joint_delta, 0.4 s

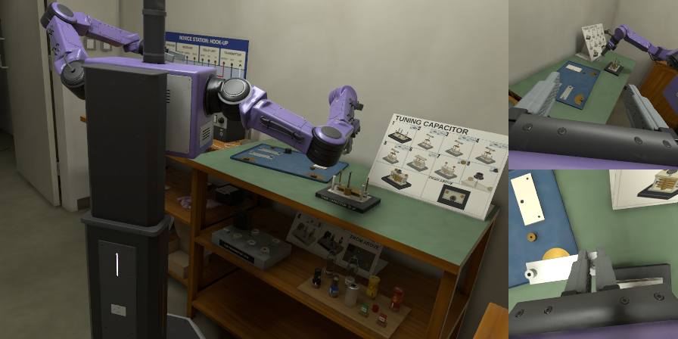R joints -47 64 -119 113 35 100 -9, 404 -591 147, 38 -20 -90, -41 -91 3, 13. L joints 144 42 29 89 56 -82 102, 531 133 393, -3 -98 -19, -100 4 0, 94. Torso joints 755. Base. Camera -1029 -519 511, 93 17 -32, 21 -97 9

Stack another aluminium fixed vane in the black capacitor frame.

R467359631508459578319487 L501500500500500500500500 B500500500
